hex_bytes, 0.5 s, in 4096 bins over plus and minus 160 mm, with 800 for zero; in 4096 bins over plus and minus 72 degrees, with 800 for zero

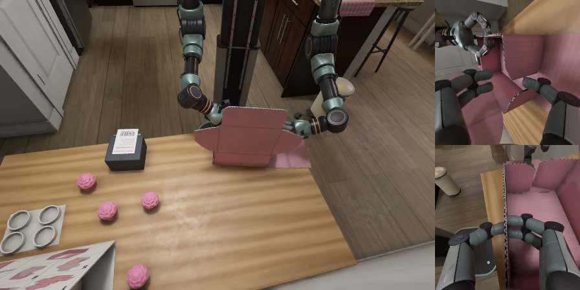R 120 664 579, 79 61 -3, -3 0 -100, 0, tips 0 -9 128, 12 6 129, -12 6 130. L 248 642 513, -88 48 3, 48 88 -7, 44, tips 0 32 130, 12 -30 130, -12 -30 130. Base. Camera 1506, 5 81 59, 100 -6 0

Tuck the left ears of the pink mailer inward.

800803805800800800FFF8008008008008008008008008006058478678276FA814A5A800800800800800800800800800800800800
